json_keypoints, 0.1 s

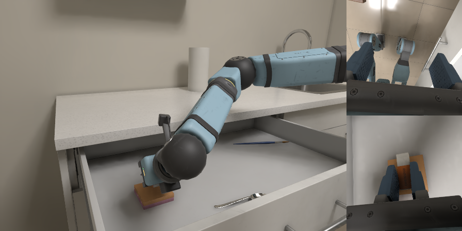R 658 -493 68, -1 -79 -62, -100 1 0, 21. L 549 -86 225, 0 0 -100, 0 -100 0, 94. Camera 827 -64 340, -43 -86 -27, -89 45 0
{"right": {"points": [658.7, -398.5, 141.7, 678.2, -493.2, 67.7, 637.1, -492.7, 67.6]}, "left": {"points": [549.4, -86.3, 345.3, 549.4, -143.3, 225.3, 549.4, -29.3, 225.3]}}

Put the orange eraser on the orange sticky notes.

{"right": {"points": [659.3, -398.1, 124.4, 676.1, -492.8, 50.4, 640.8, -492.4, 50.3]}, "left": {"points": [549.6, -86.5, 345.1, 549.6, -143.5, 225.1, 549.6, -29.5, 225.1]}}
